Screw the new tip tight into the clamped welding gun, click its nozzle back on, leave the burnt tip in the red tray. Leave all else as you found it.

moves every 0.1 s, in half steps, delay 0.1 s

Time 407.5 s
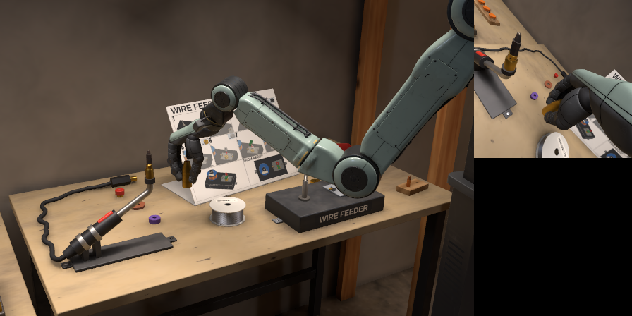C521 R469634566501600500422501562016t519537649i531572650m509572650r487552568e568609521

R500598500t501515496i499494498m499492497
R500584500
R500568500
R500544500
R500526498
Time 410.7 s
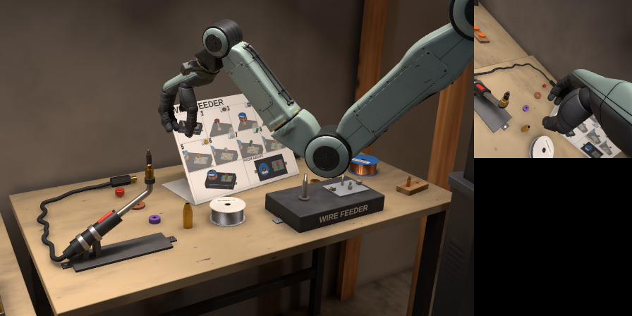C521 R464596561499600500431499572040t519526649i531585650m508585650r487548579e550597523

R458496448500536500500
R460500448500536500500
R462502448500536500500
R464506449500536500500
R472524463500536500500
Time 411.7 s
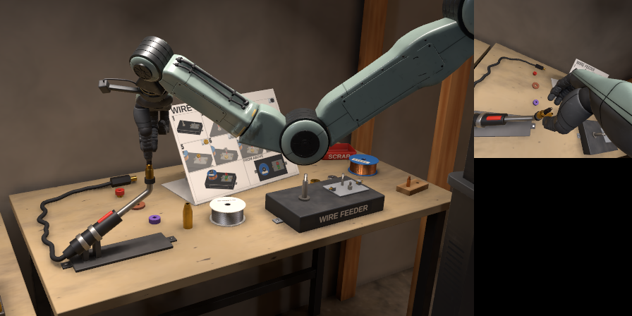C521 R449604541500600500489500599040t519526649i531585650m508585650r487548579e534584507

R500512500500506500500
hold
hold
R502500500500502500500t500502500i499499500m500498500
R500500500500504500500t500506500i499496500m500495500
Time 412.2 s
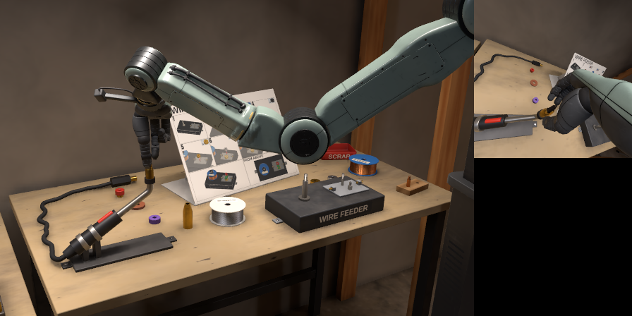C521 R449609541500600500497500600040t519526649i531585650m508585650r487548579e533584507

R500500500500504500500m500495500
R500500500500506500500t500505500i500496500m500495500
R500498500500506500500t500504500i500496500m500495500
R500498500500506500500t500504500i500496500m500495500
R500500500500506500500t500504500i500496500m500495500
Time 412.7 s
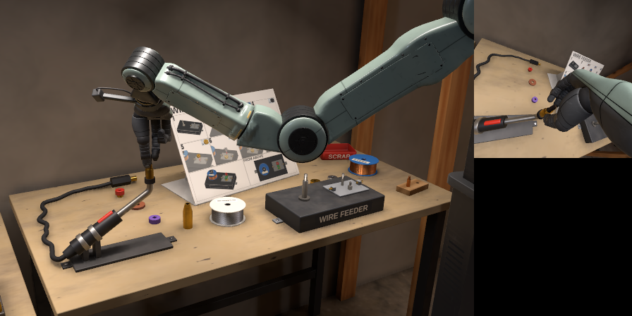C521 R449609541500600500502500600027t520533649i530580650m508579650r487548579e533583506

R500500500500504500500t500504500i500496500m500495500
R500500500500504500500t500504500i500496500m500495500
R500500502500506500500t500504500i500496500m500494500
R500500502500506500500t500505500i500496500m500494500
R502500500500504500500t500505500i500496500m500494500
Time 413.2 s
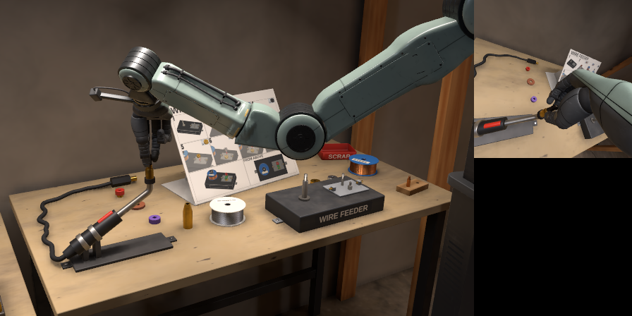C521 R448609541500600500507500600016t520538649i530574650m508572650r487548579e531581506

Rt500505500i500496500m500494500
R500498500500498500500t500505500i500496500m500495500
R500498500500488500500t500500499i500496500m500499499
R500500500500472500500t500499499i500496500
R500500500500448500500i500495500
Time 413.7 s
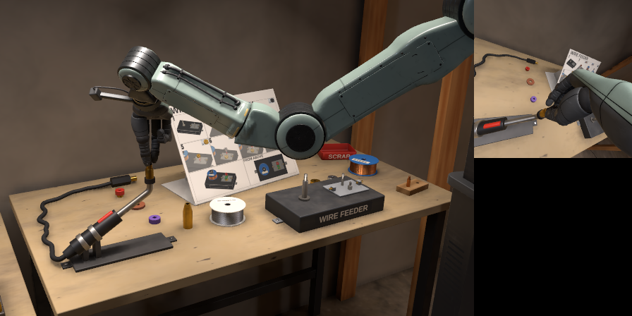C521 R449609541500600500505500600004t520543649i530568650m508565651r487548579e532582506

R500500500500428500500i500495500
R500498500500418502500t501510497i499496498m500495498r500500499
R500500500500418502500t502523492i498491495m499490495r500500497
R500500500500418500500t503535485i496485492m499485491r500500496
R498498500500418500500t503533485i497486493m499486492
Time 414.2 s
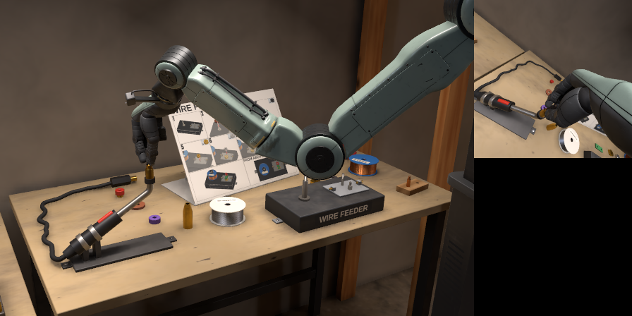C521 R449609542500600500449500586002t521543648i531564650m508563649r487548579e544594510

R498498502498418502500i497487494r500500497
R496498500498418502500r500500497
R496498498498418500500r500500497
R496498498498418500500m497490494r500501497
R496498498500418500500t497530486i496485493r500501497
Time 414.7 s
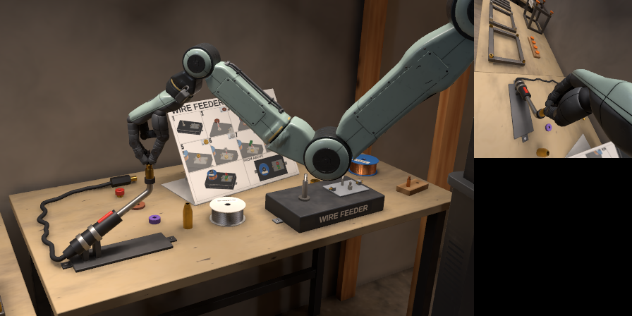C521 R449610542500600501401500517000t526547647i531564649m509558647r487548573e550597521

R498496498500418500500m499494496r500501497
R494496500498420500500t498528487i497487494m500492495r500501497
R492496500498420498500
R496496498500420500500
R496494498500424500500i497484494m500495497r500502499
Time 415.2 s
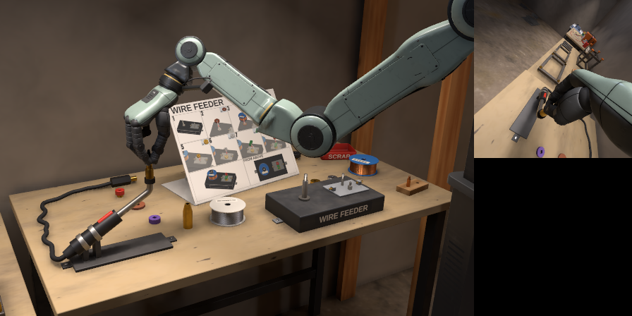C521 R449610542500600500414500449000t529551646i529564649m507554645r487550569e543587532

R496494498500434500500
R496494498500444500500
R498494498500446498500t493526488i497481492m499496498
R498494498500452498500
R498494496500464500500
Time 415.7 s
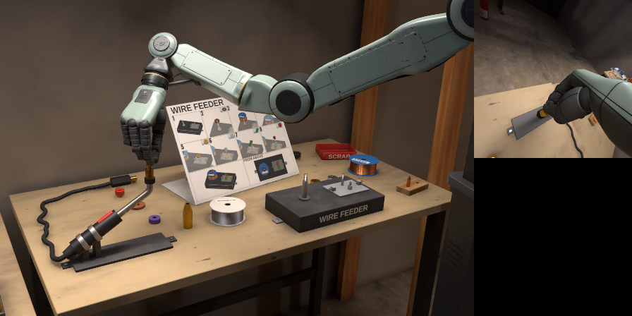C521 R449610542500600500467500406000t532553646i529566650m507551644r487552568e531570538

R498494496500474500500i498480492
R496494496500478500500m500496497
R496496496502478500500
R496496494502478500500t493526487
R496494496500478500500m500497498
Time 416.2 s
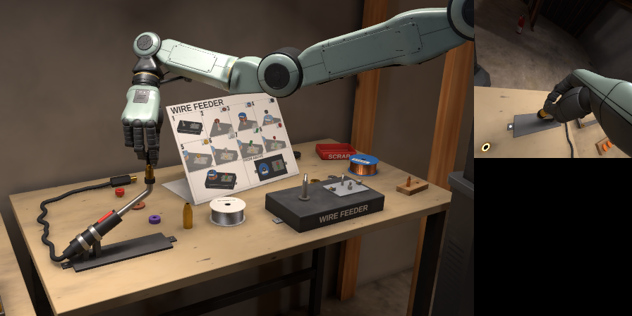C521 R449610542500600500493500400000t531554646i533566651m506550643r487552568e525557540

R498494496500478500500
R498494494500486498500
hold
hold
Ri494479491
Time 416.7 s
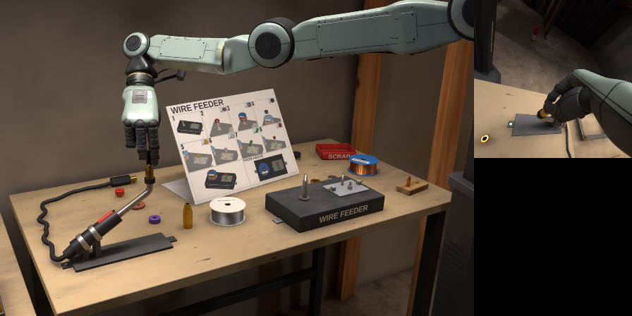C521 R449610542500600500508500400000t532554646i533566651m507549643r487552568e520542540

R500500498
hold
Ri491481492
Ri490481492
Rt496526487
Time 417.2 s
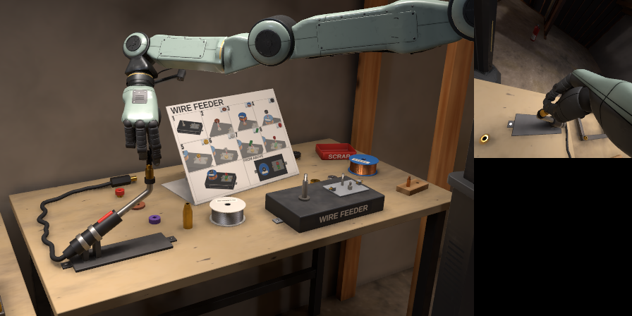C521 R449610542500600500508500400000t532554646i536566651m507549643r487552568e520541540

R500498496t493521490i493483493m500501500r500499501
R500494494t493504498i497494497m501511504r500498505
Rt490487502i499506500m501515504r500497509
R500494494500500500500t489482502i500510500m501522506r500500508
Rt487481502i500508500m502524506r500499507
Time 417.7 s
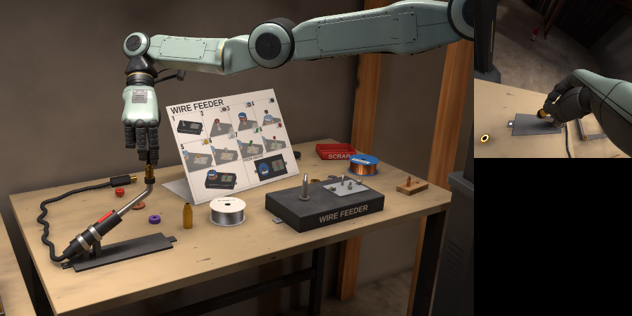C521 R448610542500600500508500400000t531552646i532567651m507554644r487550572e520542540

Rt488487501i499504500m501520504r500499504
Rt496496500m501506501
Rt500502500m500498500
R500500500500508500500
R500500500500516500500
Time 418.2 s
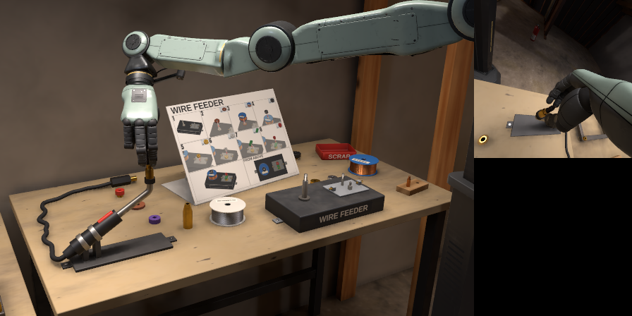C521 R448609541500600500508500400024t517534648i531575651m509578650r487548579e520544540

R502500500500522498500t501502501i500499500
R502500500500530498500
R502502500500536500500t501501500i500499499
R502500502500540500500
R502498500500540500500
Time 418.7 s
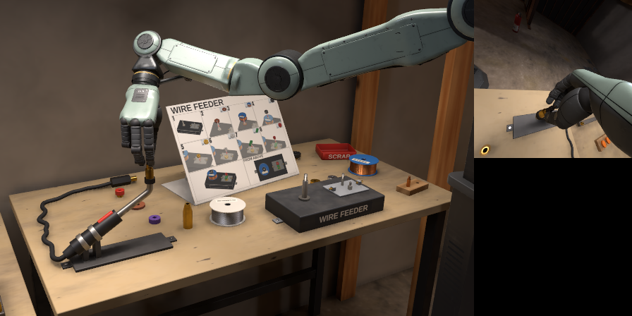C521 R448609541500600500483500401017t519538649i531574650m508574650r487548579e527561539

R502500498500540500500
R500502500500548500500
R500502500500560502500
R502500500500566502500
R502500500500570500500
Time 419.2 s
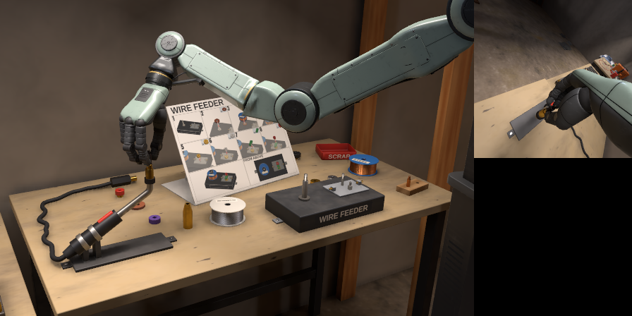C521 R448609542500600500446501416017t520538648i531574650m508574650r487548579e537579536

R500500500500576500500
R498502498500578500500
R500500498500580500500
R500500500500582500500
R500500500500582500500
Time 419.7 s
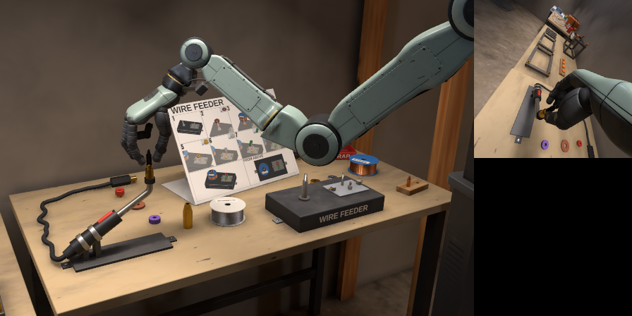C521 R449609541500600500402500480017t520538648i531574650m508574650r487548579e547594527

R500500498502580500500
R500500498502580500500
R500502498502580498500
R498502500502582498500
R498502500502582498500
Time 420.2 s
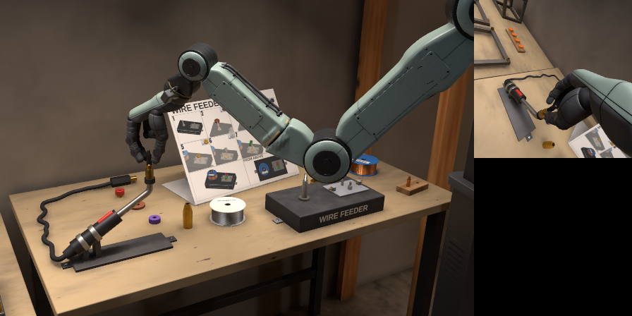C521 R449609542499600499416500555017t520538648i531574650m508574650r487548579e548597515

R500500498502582498500
R500500498502584498500
R498500498500584498500
R500500498500582498500
R500498500502558498500
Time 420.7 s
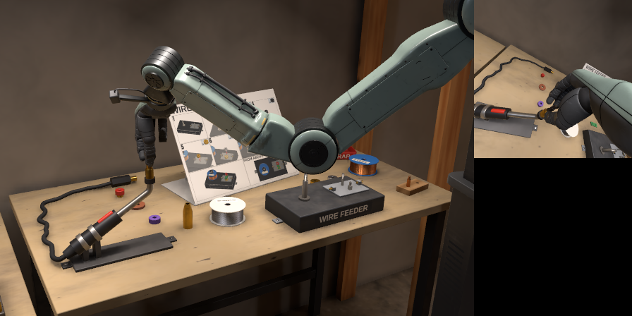C521 R448609541499600499481500598017t520538648i531574650m508574650r487548579e537588507

R500498500502524498500
R502498500500506498500
hold
Rt500499500m500499500
R500502500t500503500i500497500m500496500
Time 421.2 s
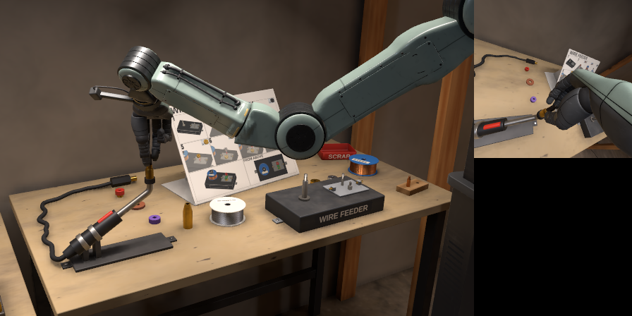C521 R449609541500600500508500600017t520538648i531574650m508574650r487548579e531581506

Rt500504500i500496500m500494500
Ri500496500m500494500
R502500500t500504500i500496500m500494499
R502500500500498500500t500504500i500496500m500494499
Ri500495500m500495500
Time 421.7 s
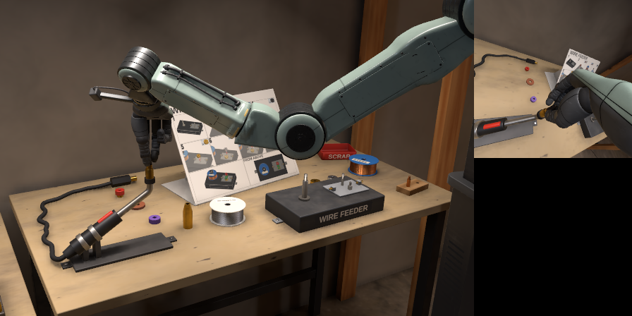C521 R449609541500600500508500600008t520542648i531570650m508568650r487548579e531581506

R500500500500490500500t500499500i500495500m499500500
R500500500500478500500i500495500m500501500
R502500500500458500500t500504499i499499500m500497499
R500500500500436500500t500509497i499498498m500495498r500500498
R500500500500422500500t501514496i498497497m499493497r500500496
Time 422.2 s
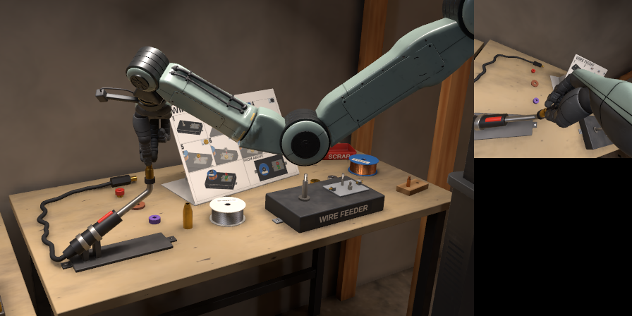C521 R449609541500600500489500599003t520542649i531564650m508566650r487548579e535586507

R502498500500418500500i499496497
R500498500498416500500t500511497r500500496
R500498500498416500500t498510497i499494498r500500497
R500498500500418502500r500500497
R498498500500418502500r500501497
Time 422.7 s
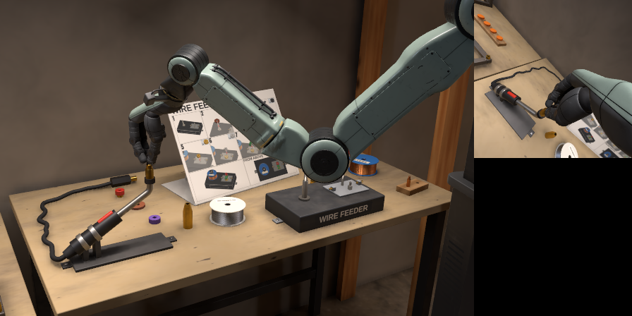C521 R449609541501600500427501569000t522546648i531565649m507562649r487548575e547597513

R498498500498418500500
R498498500498418500500i499496499r500501497
R498500500498418500500
R498500500498418500500r500501497
R498500500498420500500
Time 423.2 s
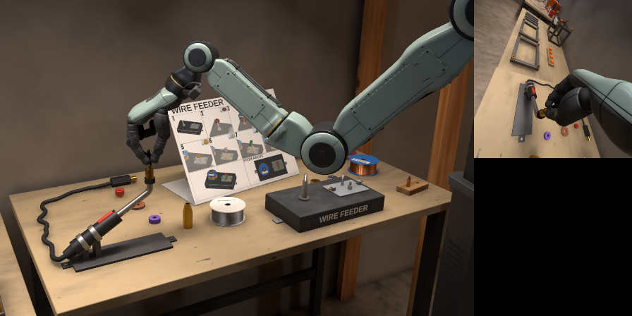C521 R449609541500600501401500489000t520545648i530563649m507563649r487550570e548595525

R498500500498420500500
R498500498498420498500t498511496i499497499r499502499
R498500498498422498500
R498500498498432498500
R498498498500440498500
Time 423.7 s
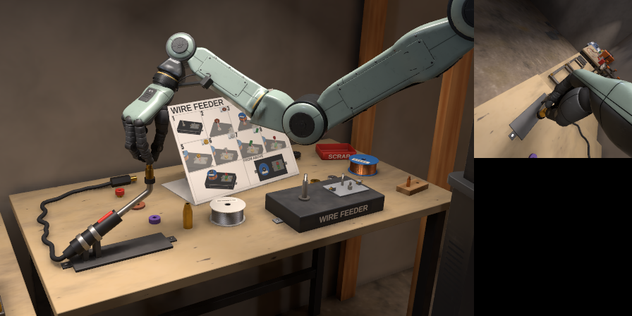C521 R449609542499600501436500423000t520545648i530563649m507563649r486552567e538581535

R498500496500444498500
R498500496500448498500
R500498496500460498500
R498500496500472498500
R498500496500476498500
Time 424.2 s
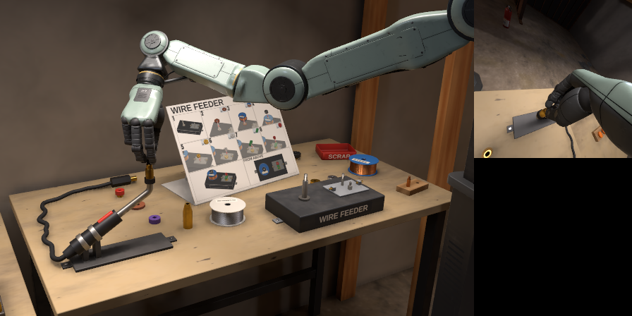C521 R449609542499600500481500402000t520545648i530563649m507563649r486552567e528564539

R500500496500476500500
R498500496502474500500
R498500496502474498500
R500500494500482498500
hold
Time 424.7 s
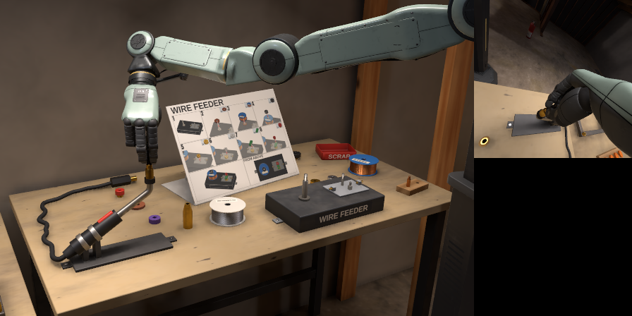C521 R449609542499600500505500400000t520545648i530563649m508563649r486552567e522548540

hold
R500500498500500500500
hold
R500500498
hold
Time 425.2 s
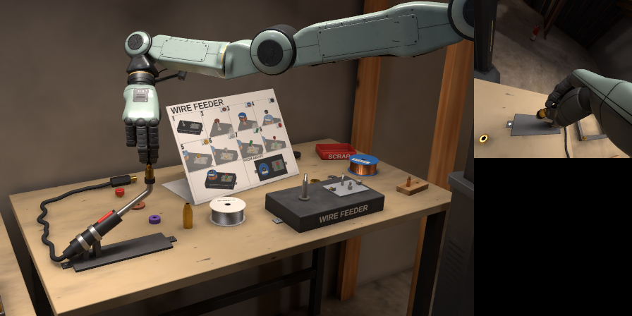C521 R449609542499600499508499400000t520545648i530563649m508563649r486552567e521546540

Rt497511496m500497499
Rt498506498i500499499m500498499
R498498496502500498500t500501500i500499500m500499500
R498498494t500499500i500501500m500500499
Rt500499500m500501500
R500500496500506498500i500501500
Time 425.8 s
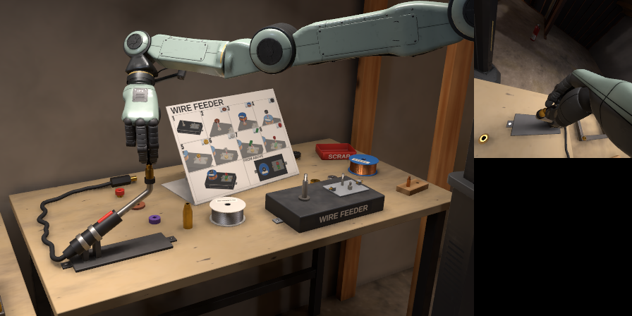C521 R449609542499600500508500400000t520544648i531564649m508563649r486552567e521545540

R500500498500514498500t499500499i500501500m500502500
R502500498502520498500t499497499i500505500m500505500
R502500498502528498500t499494500i500509500m500509501r500498505
R502500500500536498500t499493500i500510500r501497508
R502500500498540498500t500496501i500505501m500506501r501497508
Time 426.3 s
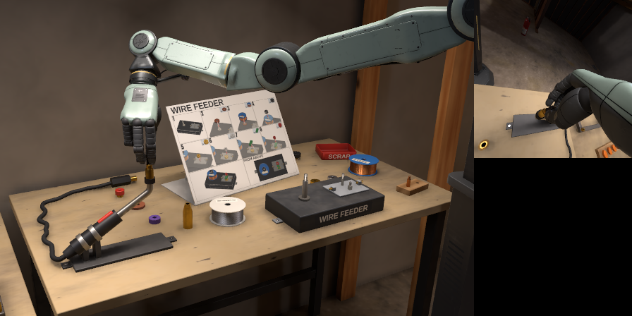C521 R448609541499600501493501400010t520540648i531569649m508568649r486552568e525557539

R502500500498540500500t500500501r501498507
R502502500500540500500t500503500r500499505
R502502500500546500500
R500500500500558500500
R500500500500566500500
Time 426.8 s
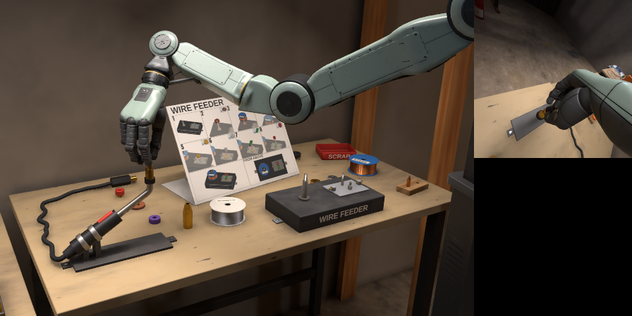C521 R449609541500600500454500411017t519538649i531574650m508574650r487548579e534574537

R502500500500570500500
R502500498500574500500
R500502498500578500500
R500502498500580500500
R500500500502582500500
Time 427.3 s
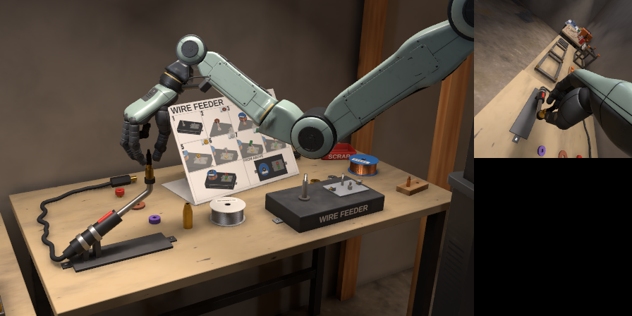C521 R449609541500600500408500462017t519538648i531574650m508574650r487548579e545591529

R500500500502582500500
R500500498500580500500
R498500498502580500500
R498500498502580500500
R500502498502582498500
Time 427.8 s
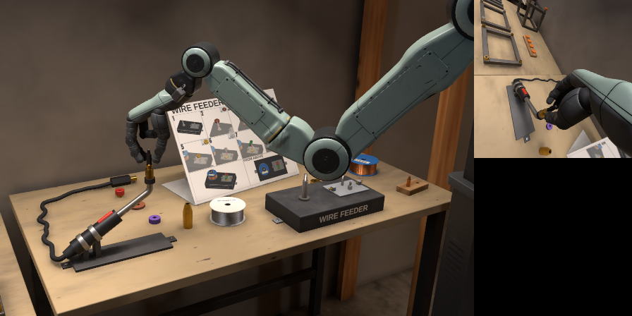C521 R449609542500600499408500538017t519538648i531574650m508574650r487548579e549598518

R500502500502582498500
R498500500502582498500
R498500498500584498500
R500500498500584498500
R500500498502582496500
